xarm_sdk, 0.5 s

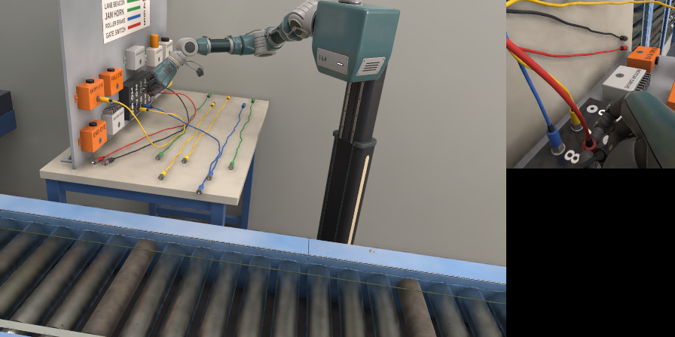R 449 -568 975, 47 -56 -68, 58 78 -24, 2, tips 20 36 107, 18 60 109, 7 45 62, -10 42 56, -22 42 51. Base. Camera 1139 989 1486, -56 -71 -43, -81 58 9
arm.set_servo_cartesian([449.0, -568.1, 974.6, -160.3, 43.5, 157.1])
arm.set_gripper_position(16)
arm.move_thumb(20.2, 35.6, 107.0)
arm.move_index(17.9, 60.1, 108.8)
arm.move_middle(6.6, 44.8, 62.3)
arm.move_ring(-9.8, 42.2, 56.1)
arm.move_little(-21.9, 42.1, 50.6)
base.move(0.0, 0.0, 0.0)

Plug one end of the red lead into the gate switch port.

arm.set_servo_cartesian([452.5, -572.1, 975.1, -160.1, 44.1, 157.3])
arm.set_gripper_position(0)
arm.move_thumb(22.8, 65.1, 81.8)
arm.move_index(26.4, 28.7, 82.7)
arm.move_middle(6.5, 44.8, 62.2)
arm.move_ring(-9.9, 42.3, 56.0)
arm.move_little(-21.6, 42.1, 50.5)
base.move(-0.1, 0.0, 0.0)
